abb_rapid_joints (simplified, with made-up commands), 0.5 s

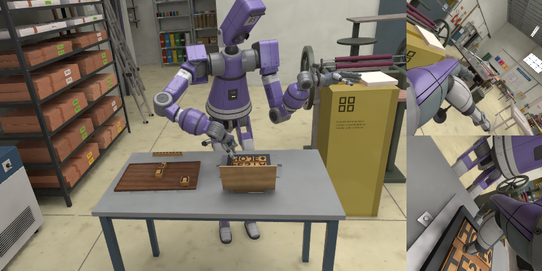R joints 85 44 -95 100 112 -65 -131, 336 -67 56, 11 42 -90, -97 25 0, 39, tips 14 9 124, 15 80 125, 7 45 63, -10 43 56. L joints 35 6 20 132 118 79 -68, 389 509 387, 71 69 -14, 69 -72 -6, 96, tips 15 12 123, 21 -106 124, 4 -106 125, -13 -107 122. Torso joints 466. Base. Camera 1723 -324 820, -91 7 -42, 12 99 -9
T_ROB_R: MoveAbsJ [84.5,43.6,-95.4,100.4,112.4,-64.7,-131.3], v10, fine, tool0;
T_ROB_R: g_MoveTo 38.8;
T_ROB_R: Set_thumb [14.4,8.9,124.3];
T_ROB_R: Set_index [14.7,80.2,125.4];
T_ROB_R: Set_middle [6.7,45.1,63.0];
T_ROB_R: Set_ring [-9.9,43.0,55.6];
T_ROB_L: MoveAbsJ [35.4,6.5,20.3,132.4,118.4,79.1,-68.4], v10, fine, tool0;
T_ROB_L: g_MoveTo 96.0;
T_ROB_L: Set_thumb [15.0,12.0,123.1];
T_ROB_L: Set_index [21.1,-105.6,124.2];
T_ROB_L: Set_middle [4.0,-106.2,125.3];
T_ROB_L: Set_ring [-12.6,-106.9,121.5];
Set_torso [465.6];
Set_base [0.0,0.0,0.0];

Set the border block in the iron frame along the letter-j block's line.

T_ROB_R: MoveAbsJ [87.7,51.2,-96.9,108.3,112.4,-66.9,-128.6], v150, fine, tool0;
T_ROB_R: g_MoveTo 52.7;
T_ROB_R: Set_thumb [14.7,-0.4,124.3];
T_ROB_R: Set_index [14.7,94.5,125.4];
T_ROB_R: Set_middle [6.7,44.3,72.5];
T_ROB_R: Set_ring [-9.8,41.0,63.8];
T_ROB_L: MoveAbsJ [35.3,6.5,20.3,132.2,118.4,79.0,-68.2], v10, fine, tool0;
Set_base [0.0,0.1,0.0];
